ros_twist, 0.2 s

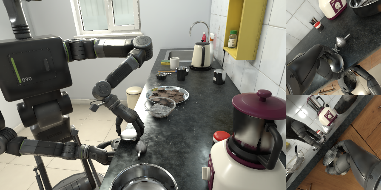R 364 220 854, 3 100 -9, 100 -3 0, 68, tips 16 6 124, 21 88 125, 4 89 125, -12 89 121, -28 89 109. L 407 251 929, 4 0 -100, -78 -62 -3, 72, tips 14 -2 124, 22 -89 125, 4 -89 125, -13 -82 121, -28 -84 109. Camera 980 -40 1410, -76 50 -42, 57 82 -6

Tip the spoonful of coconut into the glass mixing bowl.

right_twist: {linear: {x: 0.000, y: 0.000, z: 0.000}, angular: {x: 0.00, y: 0.00, z: 0.00}}
right_gripper: {position: 0.053}
right_thumb: {thumb_x: -0.007, thumb_y: 0.000, thumb_z: 0.005}
right_index: {index_x: 0.000, index_y: 0.000, index_z: 0.000}
right_middle: {middle_x: 0.000, middle_y: 0.000, middle_z: 0.000}
right_ring: {ring_x: 0.000, ring_y: 0.000, ring_z: 0.000}
right_little: {little_x: 0.000, little_y: 0.000, little_z: 0.000}
left_twist: {linear: {x: 0.009, y: -0.052, z: 0.018}, angular: {x: 0.03, y: -0.02, z: 0.22}}
left_gripper: {position: 0.057}
left_thumb: {thumb_x: 0.000, thumb_y: 0.000, thumb_z: 0.000}
left_index: {index_x: 0.000, index_y: 0.000, index_z: 0.000}
left_middle: {middle_x: 0.000, middle_y: 0.000, middle_z: 0.000}
left_ring: {ring_x: 0.000, ring_y: 0.000, ring_z: 0.000}
left_little: {little_x: 0.000, little_y: 0.000, little_z: 0.000}
